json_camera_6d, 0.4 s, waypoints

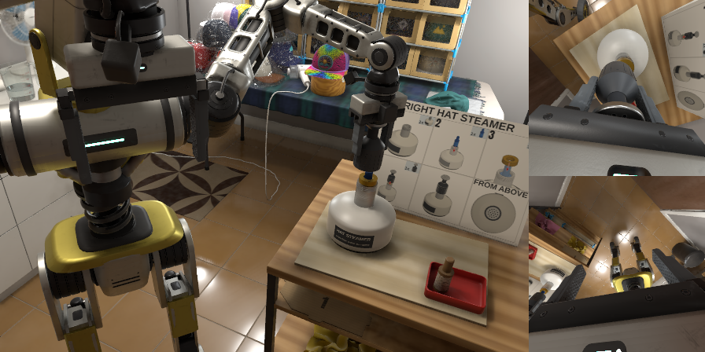R -128 -19 472, -3 84 54, -91 20 -37, 110. L 236 -66 986, -4 84 53, 91 -19 36, 61. Base. Camera 735, 3 -84 -54
{"right": {"position": [-0.128, -0.019, 0.472], "rotation": [0.420, 0.497, -0.759, -0.907, 0.202, -0.369], "gripper": 0.110}, "left": {"position": [0.236, -0.066, 0.986], "rotation": [-0.404, -0.501, 0.765, 0.914, -0.188, 0.360], "gripper": 0.061}, "base": [0.000, 0.000, 0.000]}

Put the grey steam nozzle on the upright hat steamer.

{"right": {"position": [-0.128, -0.019, 0.472], "rotation": [0.420, 0.498, -0.759, -0.907, 0.201, -0.369], "gripper": 0.110}, "left": {"position": [0.248, -0.062, 1.002], "rotation": [-0.474, -0.488, 0.733, 0.880, -0.231, 0.415], "gripper": 0.051}, "base": [0.000, 0.000, 0.000]}
